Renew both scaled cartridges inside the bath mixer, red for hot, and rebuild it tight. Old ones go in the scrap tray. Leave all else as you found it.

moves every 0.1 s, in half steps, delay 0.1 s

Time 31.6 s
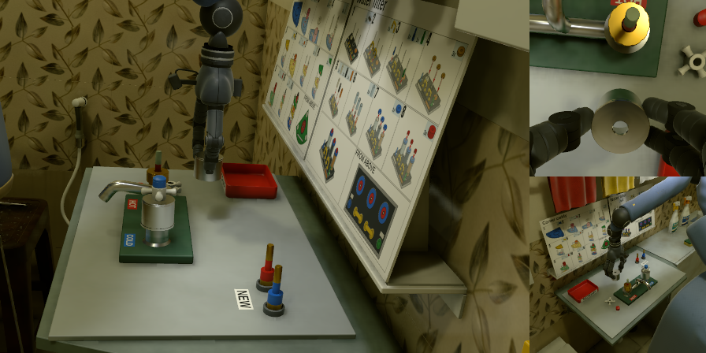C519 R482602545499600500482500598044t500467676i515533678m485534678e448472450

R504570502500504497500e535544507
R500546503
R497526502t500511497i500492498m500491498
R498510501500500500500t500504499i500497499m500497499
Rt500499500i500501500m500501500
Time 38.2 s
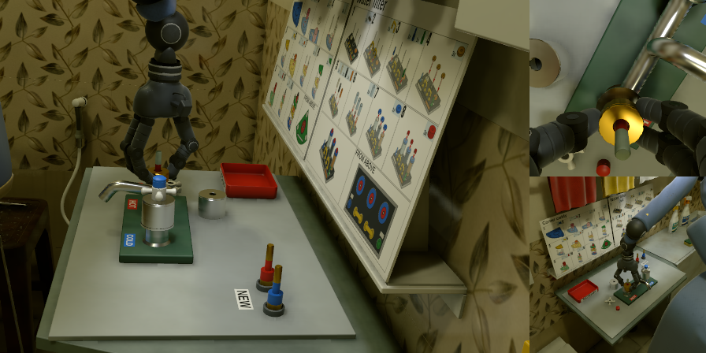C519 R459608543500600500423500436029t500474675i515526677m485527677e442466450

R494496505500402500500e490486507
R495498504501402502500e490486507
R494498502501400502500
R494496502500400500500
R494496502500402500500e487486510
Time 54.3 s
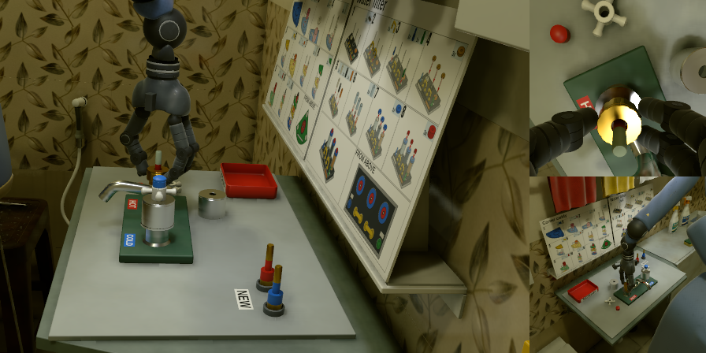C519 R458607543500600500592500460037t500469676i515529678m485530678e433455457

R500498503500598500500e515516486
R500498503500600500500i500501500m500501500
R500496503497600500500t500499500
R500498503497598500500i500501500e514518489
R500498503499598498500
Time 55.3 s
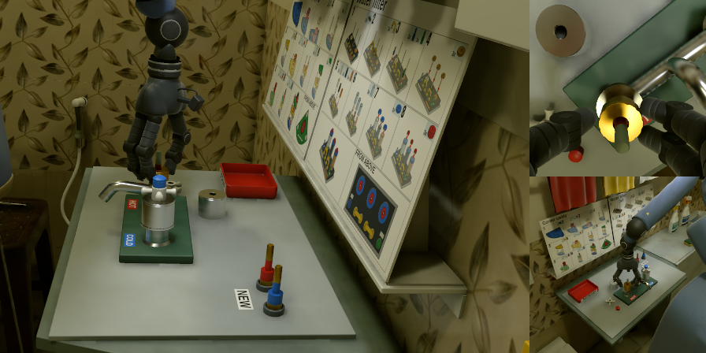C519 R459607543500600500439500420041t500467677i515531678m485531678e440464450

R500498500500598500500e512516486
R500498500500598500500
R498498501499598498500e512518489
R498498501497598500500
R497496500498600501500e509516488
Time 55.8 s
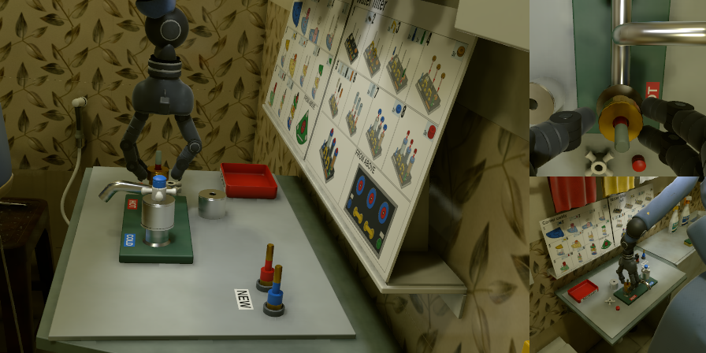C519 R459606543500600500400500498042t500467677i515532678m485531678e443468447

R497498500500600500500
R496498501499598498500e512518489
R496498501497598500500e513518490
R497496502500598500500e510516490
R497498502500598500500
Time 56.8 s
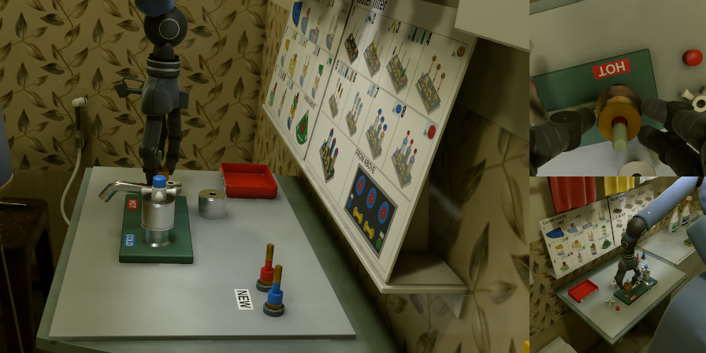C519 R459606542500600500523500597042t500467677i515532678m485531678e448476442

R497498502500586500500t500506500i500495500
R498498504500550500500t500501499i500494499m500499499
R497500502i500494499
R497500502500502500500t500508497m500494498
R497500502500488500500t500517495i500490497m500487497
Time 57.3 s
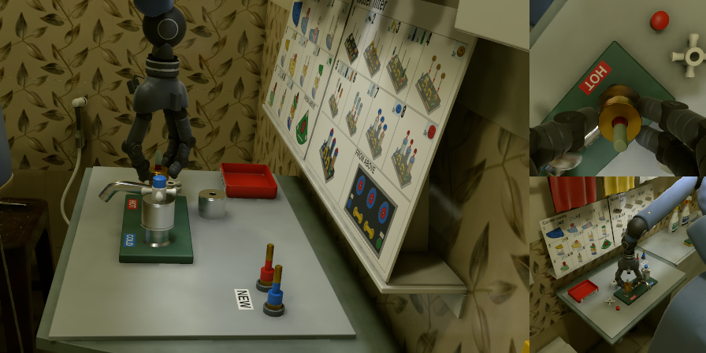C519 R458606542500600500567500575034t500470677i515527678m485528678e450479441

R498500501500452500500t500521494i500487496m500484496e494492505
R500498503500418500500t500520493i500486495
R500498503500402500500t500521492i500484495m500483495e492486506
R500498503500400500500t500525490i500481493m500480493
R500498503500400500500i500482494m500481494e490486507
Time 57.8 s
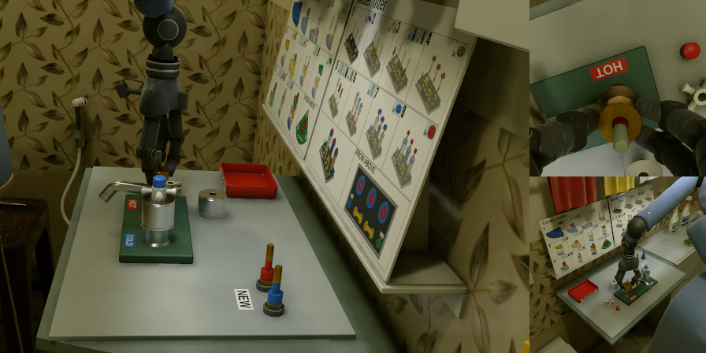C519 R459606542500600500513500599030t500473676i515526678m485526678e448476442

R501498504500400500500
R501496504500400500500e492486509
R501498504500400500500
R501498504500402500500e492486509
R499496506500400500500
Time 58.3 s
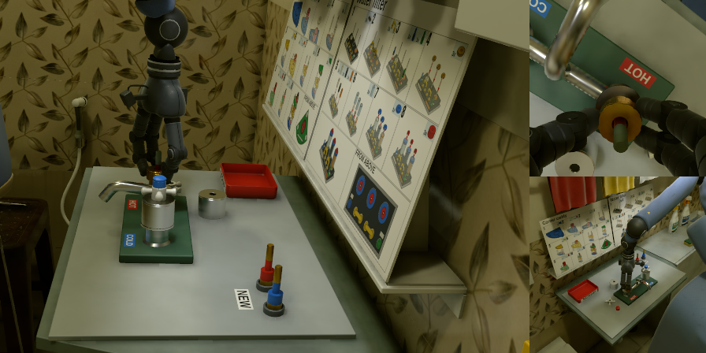C519 R459606542500600500430500571030t500473676i515526678m485526678e446472444

R499498506500400500500e490486507
R499498506500402500500
R499496506500402500500e489484508
R499498506500400500500
R496498505502400499500e489484508
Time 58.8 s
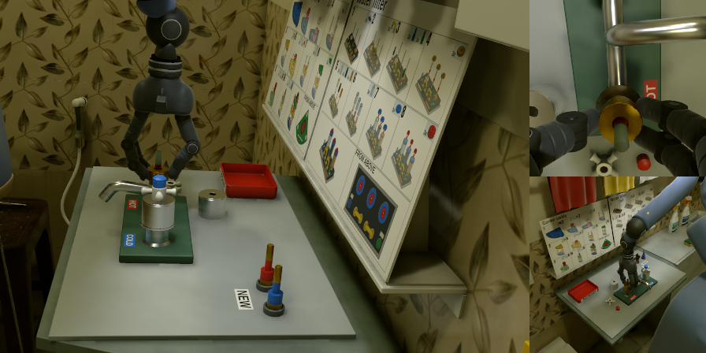C519 R459606542500600500401499488030t500473676i515526678m485526678e443468447

R496496505502402499500
R496498505500402500500e489484508
R498498504500400500500
R496496505500400500500e489484508
R498496504503400500500e488484507
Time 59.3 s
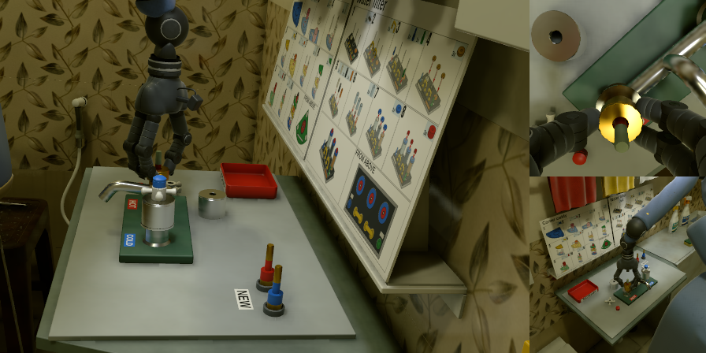C519 R459606543500600499449500414030t500474676i515526678m485526678e440464450

R497496502503400500500
R497496502500402500500
R497494502500402500500e486484511
R497494502500402500500
R497494502503400500500e485484506
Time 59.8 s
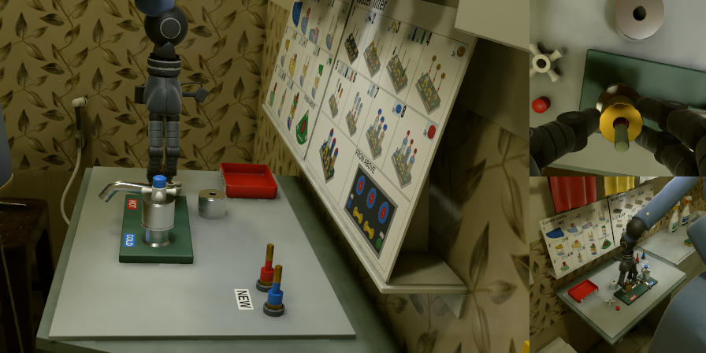C519 R459606543500600500537500407030t500474676i515527678m485527678e436459454

R498494501503400500500
R498494501500400500500
R498494501500402500500e484484512
R498496501500426500500
R498496501500466500500
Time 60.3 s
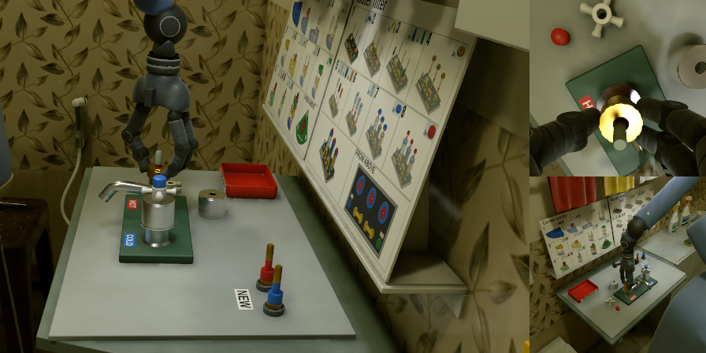C519 R458605543500600500596500470030t500474676i515526678m485526678e432454456

R498498501500492500500
Rt500521492i500483494m500482494
Rt500517495i500486496m500486496
R497488502
R497476502
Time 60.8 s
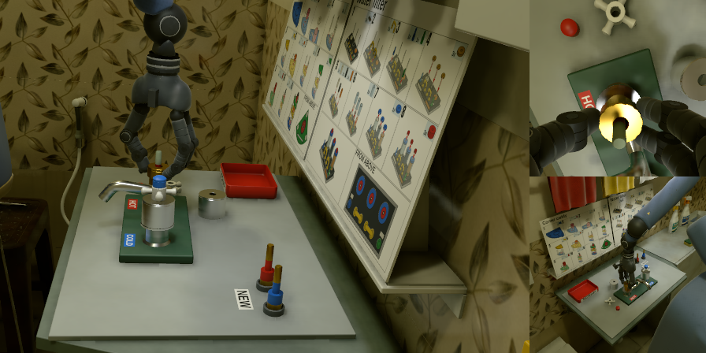C519 R458605543500600500598500478030t500473676i515526678m485526678e431453457

R500464503500520500500t500517494i500487496
R500456503500550500500
R501448504499576498500t500520493i500485495m500484495e495504469
R501444504497590500500t500522491i500483494m500482494e495504469
R506446511498598501500t500524490i500481493m500480493e496502481
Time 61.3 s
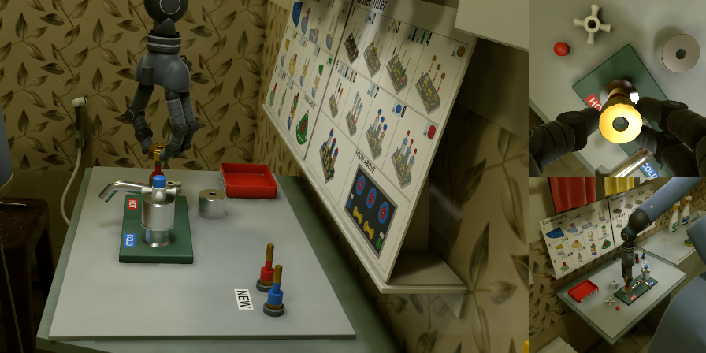C519 R458594543500600500581500441030t500473677i515526678m485526678e428452452

R512452523500600500500e502502496
R521460534499602498500e514508512
R529474543497602500500e525514524
R532484546498600501500e533520531
R533496548500600500500e540526530
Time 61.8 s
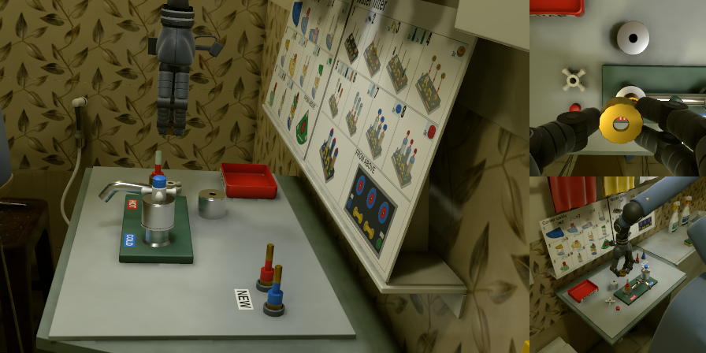C519 R464584550500600500502500400030t500474676i515526678m485526678e429453452

R530504547499600498500e545532531
R529516543499600498500e548538531
R527524543499602498500e550542530
R523532538499600498500e552548526
R522536533499600498500e552552523
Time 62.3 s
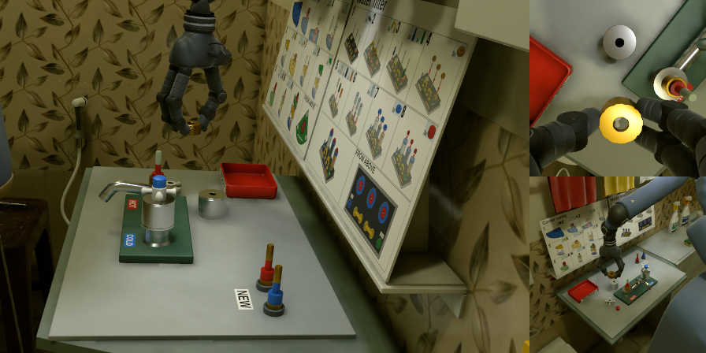C519 R472588561499600500421499439030t500474676i515526678m485526678e441462461

R520542530499602498500e552556516
R513544525499600498500e549556516
R513548520499600498500e548558511
R510550517499602498500e546560508
R505552514499600498500e544562505
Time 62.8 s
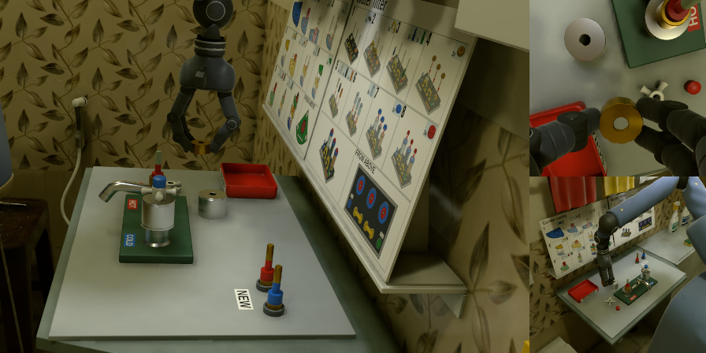C519 R477600568500600500404500527030t500474676i515526678m485526678e454476467

R504550512499596498500e540562503
R503550510500598500500e538562501
R502552509500598500500e537564500
R499552506499586498500e533560501
R498552504499566498500e527554503
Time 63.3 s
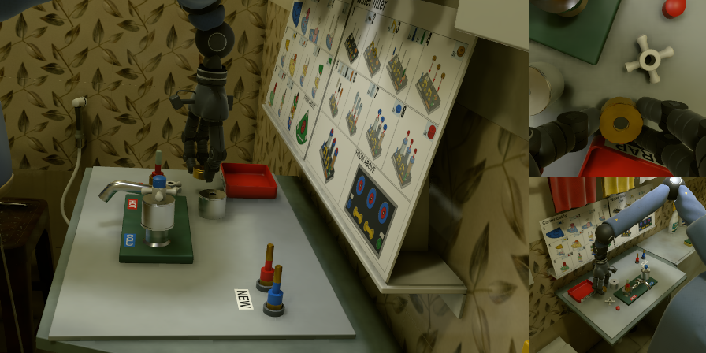C519 R479615570499600500461500592030t500474676i515526678m485526678e464492468

R498542504500542500500
R500528503
R500514503t500512496i500490497m500490497
Rt500499500i500499500m500499500
R497500502t500498500i500501500m500501500
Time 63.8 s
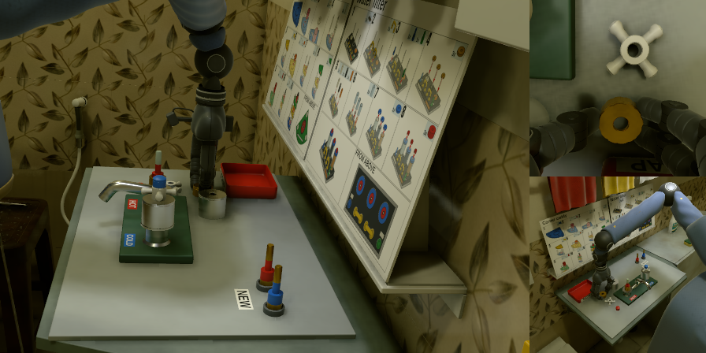C519 R479624570499600500485500599031t500473676i515527678m485527678e469501469

R498500501499500498500t500498500i500503500m500503500
Rt500498500i500504500m500504500
Rt500496500i500505500m500505500
Rt500496500i500505500m500505500
Ri500505500m500505500
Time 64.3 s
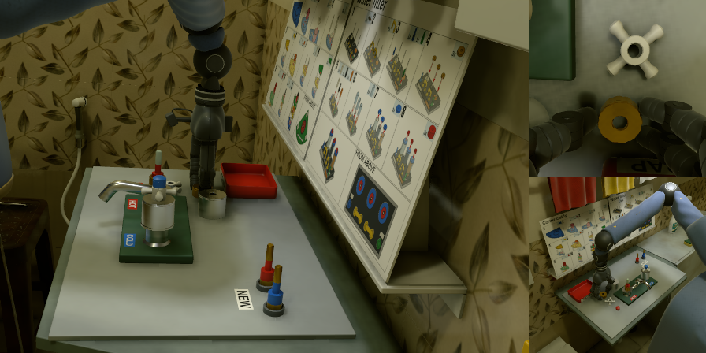C519 R479624570500600500485500599039t500468677i515531678m485530678e469501469

Rm500504500
hold
hold
hold
R498482501m500501501
R498464501t500503499i500499500m500499500
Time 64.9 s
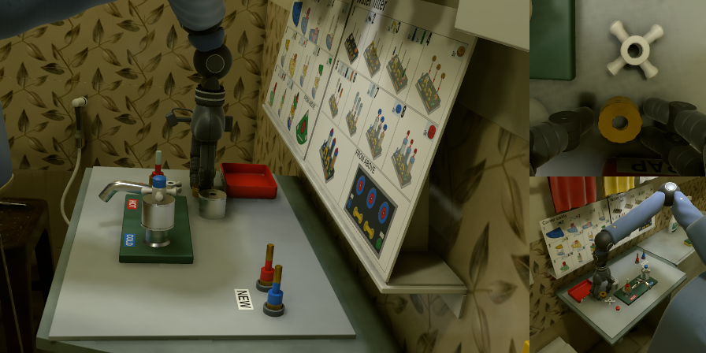C519 R479623570500600500485500599045t500466677i515534678m485534678e469501469

R497440500503500500500t500511497i500492498m500492498
R495424496506500501500t500520494i500485496m500485496e477462470
R489412486506500501500t500505501i500494501m500494501
R479410476506500501500t500500503i500493502m500493502
R467418459507500502500t500497503i500500502m500500502
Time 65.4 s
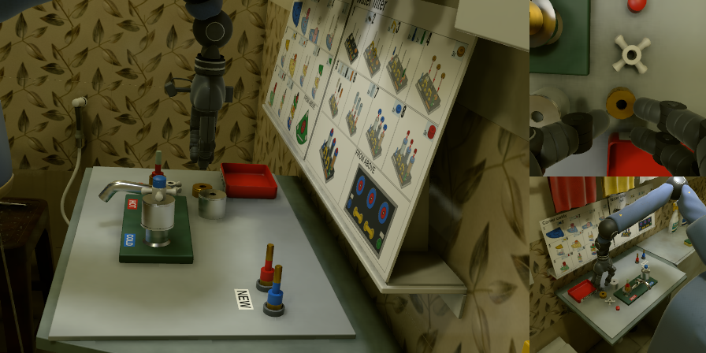C519 R477605568500600504485496599022t500479674i515525677m485524677e464492463

R459430448507500502500t500501501i500496500m500496500
R449446438507500502500t500508498i500495498m500495498e461482407
R444460432507500502500t500515494i500489496m500488496e459490401
R443474430507500502500t500502500i500499500m500498500e463504400
R447488432505500504500t500495502m500502502e468512407
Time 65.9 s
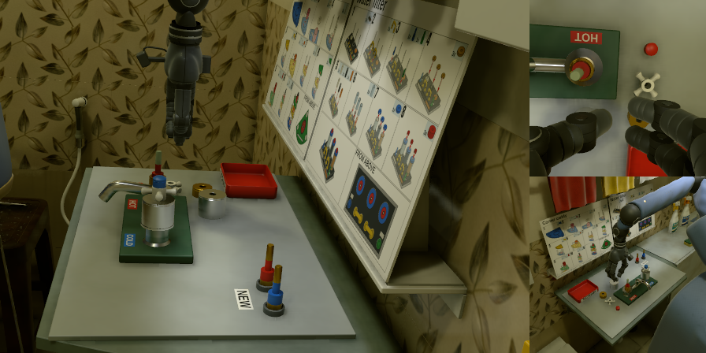C519 R465590552499599511485489598007t500486673i515517676m485516676e453486439

R458500447504500502500e475516426
R469504465m500503501e482514449
R484502485501500502500i500501501e491510472
R493500498
hold
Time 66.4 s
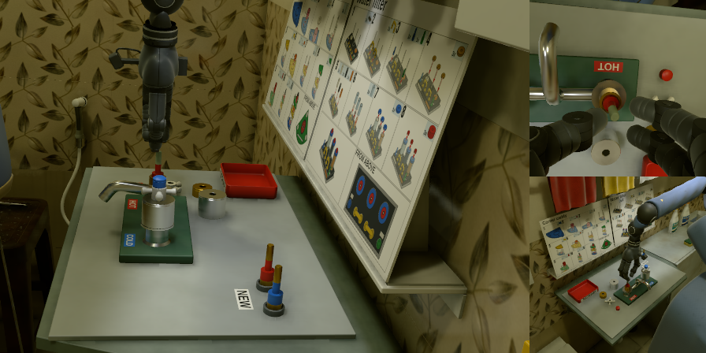C519 R457590542499599514485486598019t500479677i515521678m485520678e447488423

hold
R497512500
R494528499
R496542501
R498546501t500504500i500495500m500496500
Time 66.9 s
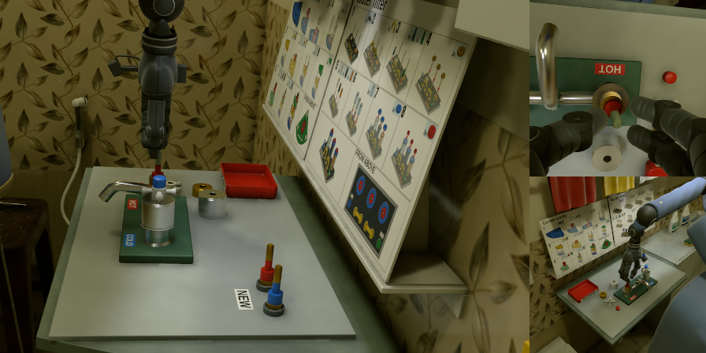C519 R456595541498599514485486598019t500479677i515521678m485520678e449490422

R498538501t500505500m500495500
R497524502t500505500i500494500
R497510502t500505500i500494500m500495500
Rt500505500i500494500m500495500
Rt500505500i500494500m500499500
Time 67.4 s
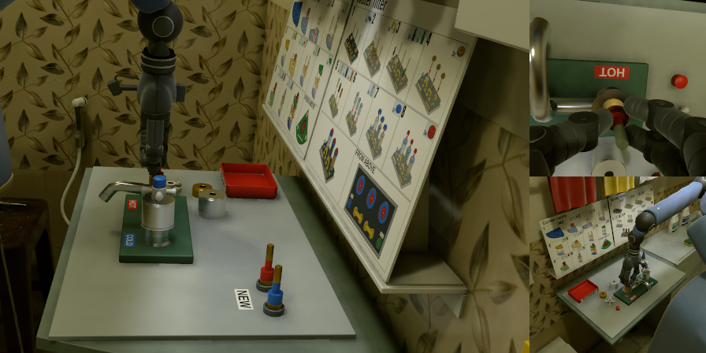C519 R456602541498599514485486598007t500485677i515514678m485515678e452495423

R498496501t500505500i500494500
Rt500505500i500495500
Rt500509495i500493496m500489496
Rt500519489i500486492m500480492
R498496504t500527483i500480488m500473487
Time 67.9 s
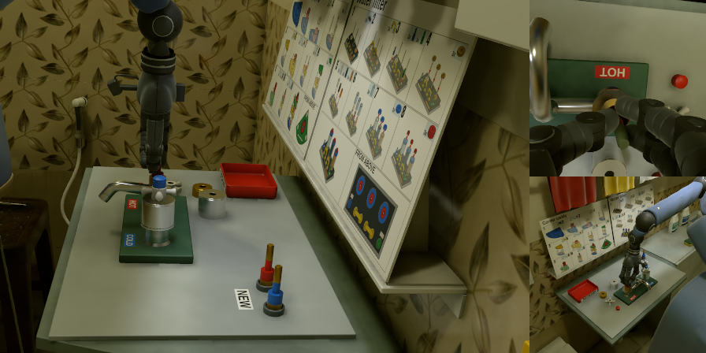C519 R456602541498599514485486598000t500490676i515505677m485515678e452495423

Rm500473487
hold
Ri500485492m500473487
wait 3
R500494503
R500492503
hold
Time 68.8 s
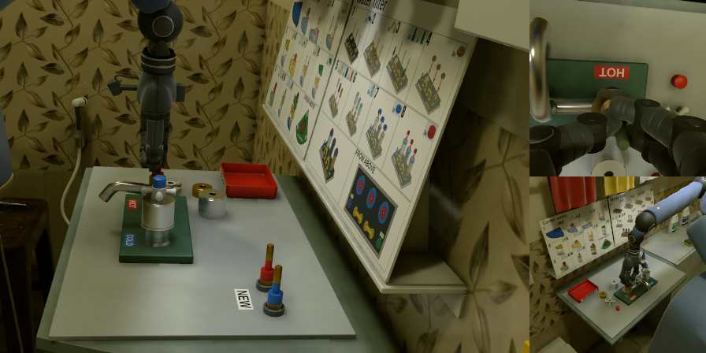C519 R456602541498599514485486598000t500492675i515501674m485514678e452495423

Rt500526485i500484492m500472486
Rt500528483i500483491m500470485
Ri500483490
R497492502i500483490e494494495
R497488502m500470484
R498484501
R498480501
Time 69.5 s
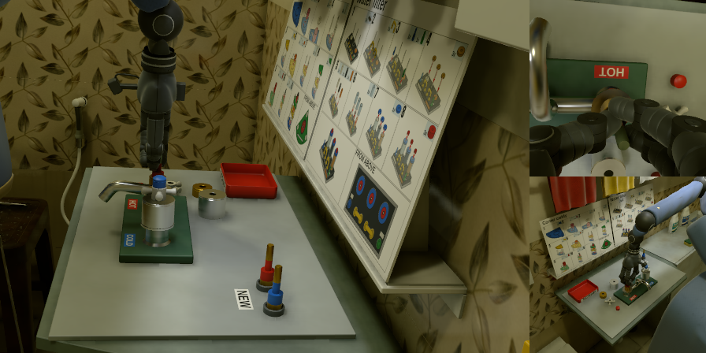C519 R456601541498599514485486598000t500492675i515500674m485514678e452494424

R498478501
R498472501
R498472501
R498472501
R500476503
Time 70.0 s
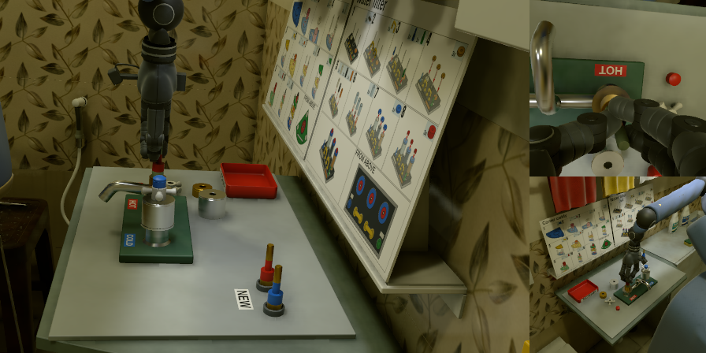C519 R456596541498599514485486598000t500492675i515500674m485514678e450492423

R500482503
R498490504
R497494502
hold
R498500501
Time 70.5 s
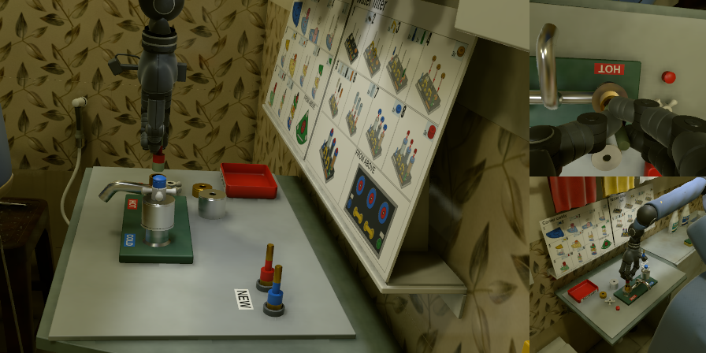C519 R456593541498599514485486598000t500492674i515500674m485514678e448490423

hold
R498492504t500523487i500486492m500473487
R499480506500500497500t500520490i500489494m500476489
R506480515501500494500t500517492i500491496m500478490
R515492531501500494500t500516493i500492496m500479491e505490524
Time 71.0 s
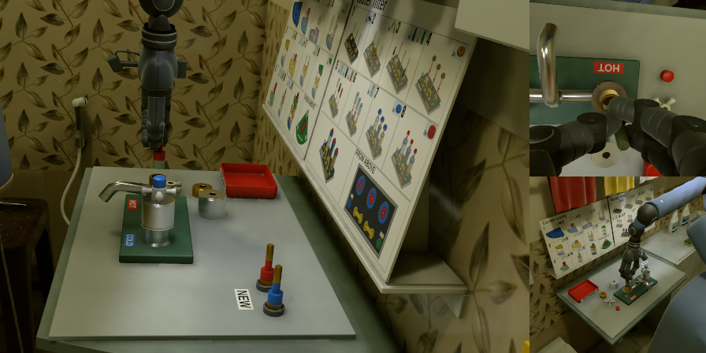C519 R457591542499599514485486598000t500492675i515501674m485514678e448489422

R529506553501500494500t500515493i500493497
R542514571500500493500t500514493m500480491
R549518583500500493500i500494496m500481491
R552518591501500494500t500513494i500494497e539510583
R554520592501500494500e536510585
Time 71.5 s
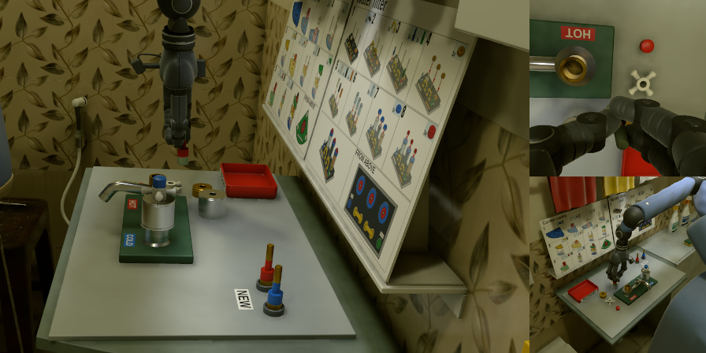C519 R467594558504599514484487598000t500491675i515501675m485514678e455488437

R554522589t500512494e535514584
R554522589502500496500e533520585
R555520591e530522585
R555520591e527522587
R554522589e523524585
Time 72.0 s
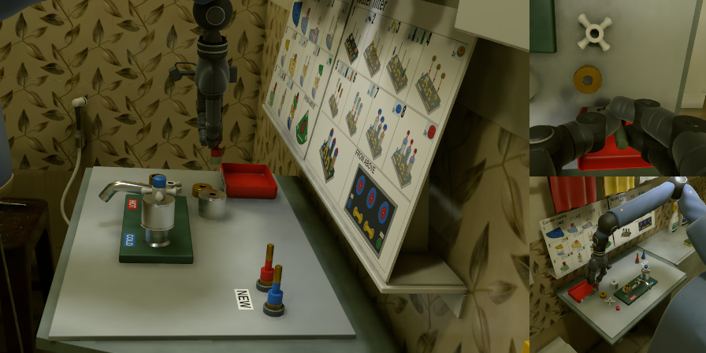C519 R482600582505599514484487598000t500491675i515501675m485514678e463492462

R546520578e519522576
R534516559
R522508536
R509502516
R501498504t500512495i500495498m500482492
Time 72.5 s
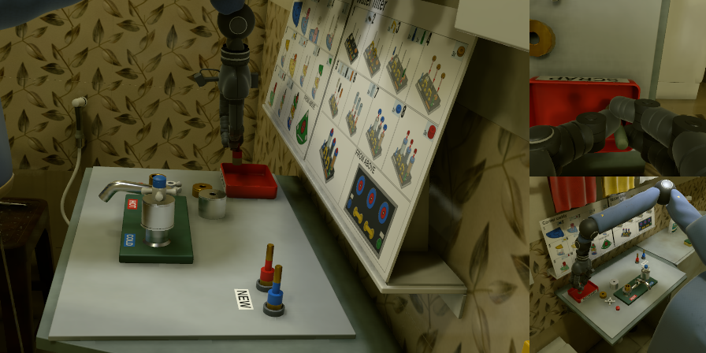C519 R492605597506599515484486598000t500491675i515501675m485514678e467496480

hold
Ri500495497
Rt500513494i500494497m500481492
hold
R498500501
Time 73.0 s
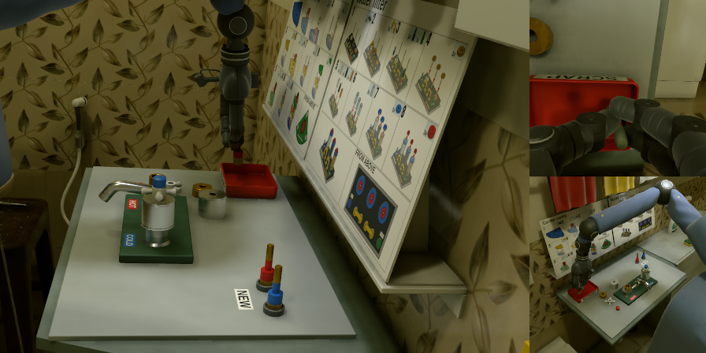C519 R492605597506599515484486598000t500491676i515501675m485513678e467496480

hold
hold
hold
R498510501
R498524501
R498532501
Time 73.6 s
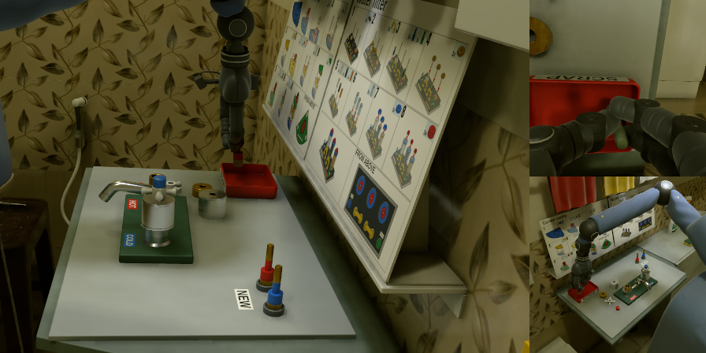C519 R492607597506599515484486598000t500491676i515501675m485513678e468497480

R497528502
R497522502
R496516501t500510496i500496498m500486494
Rt500503499i500498499m500495498
R498500501t500499500i500501500m500501500
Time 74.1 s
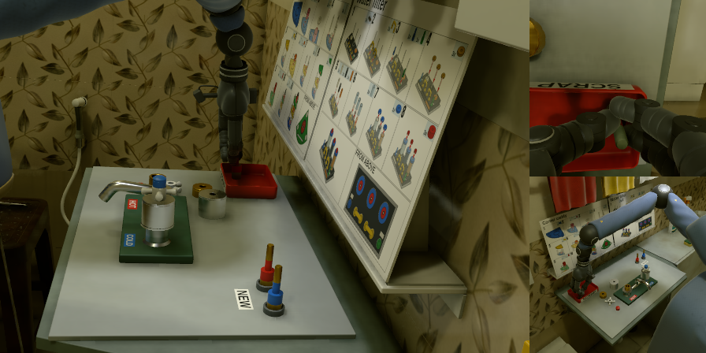C519 R492613597506599515484486598000t500491676i515501675m485514678e470502480

Rt500498500i500502500m500502500
Rt500497500i500504500m500503500
Rt500495500i500505500m500503500
Rt500490500i500514501m500508499
Ri500514502m500507499
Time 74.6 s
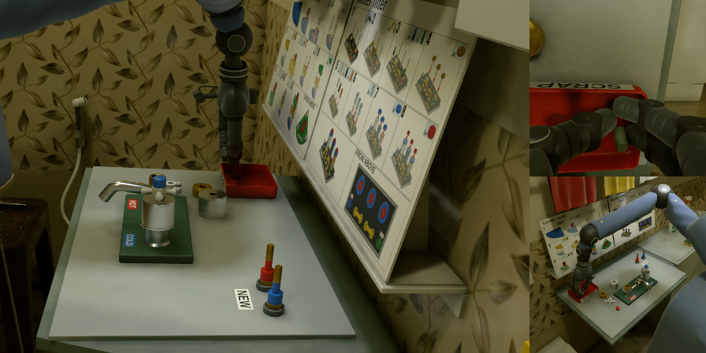C519 R492613597506599515484486598003t500487676i515506675m485518679e470502480

Ri500512502m500504499
Rt500497501i500507502m500499500
hold
hold
R498480501500500497500e493486500
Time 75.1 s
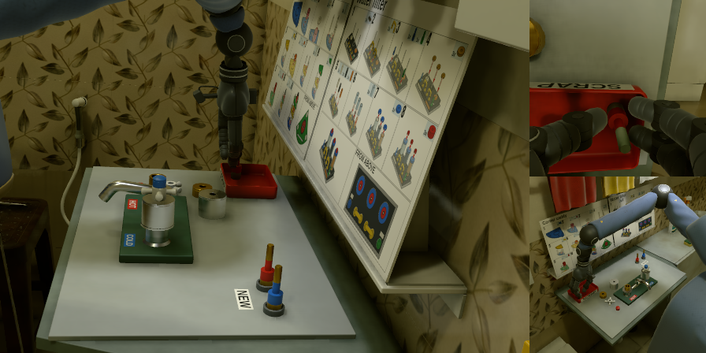C519 R492613597506599515484486598020t500478677i515520678m485522678e470502480

R498462501501500494500t500496500i500505500m500503500e488474497
R497446500501500494500t500495500i500506500m500504500e484468492
R499444496501498494500m500504500
R502452479499496496500
R505468456499494496500
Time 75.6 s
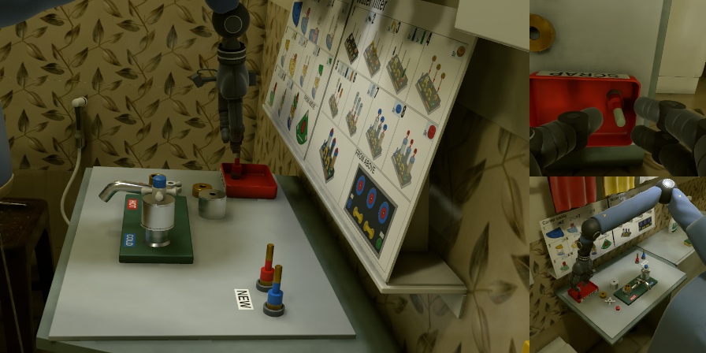C519 R492602596511598516482486597028t500474677i515525678m485525678e467495478

R512478429500492497500
R515486409499490498500e486490414
R515490399497488500500e482492409
R515492399497486500500e479496408
R516494398498488501500e478500410
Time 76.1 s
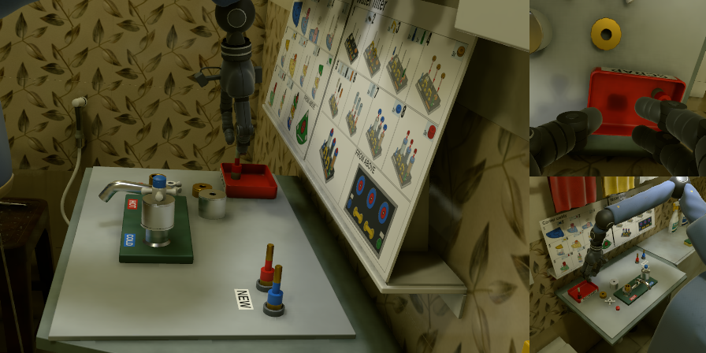C519 R496598574511598516473487596029t500473677i515526678m485525678e463491460

R516496398498488501500
R515498396497488500500
R516500398497488500500
R515500399497488500500e469504421
R516500398497486500500e466502423
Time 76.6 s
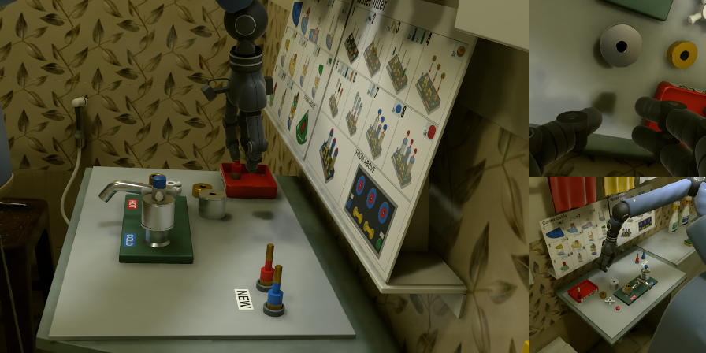C519 R500598547509598517463488592029t500473677i515526678m485525678e456492435

R515500399497486500500e465504429
R515504399497488500500e465510429
R516504398497488500500e463510430
R516502398497488500500e461510431
R516502398497488500500e462512436
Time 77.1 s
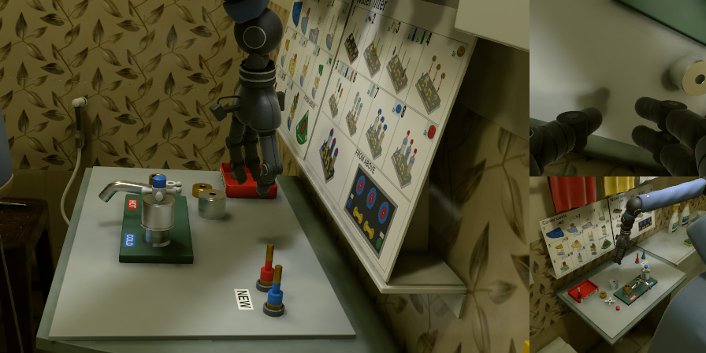C519 R505599519508598516452489587029t500473677i515526678m485525678e445493414

R515504399497488500500e462512439
R515506399497488500500e461512441
R515506399497488500500e462514446
R517504402496488498500e463514450
R515504406498488497500e465512456
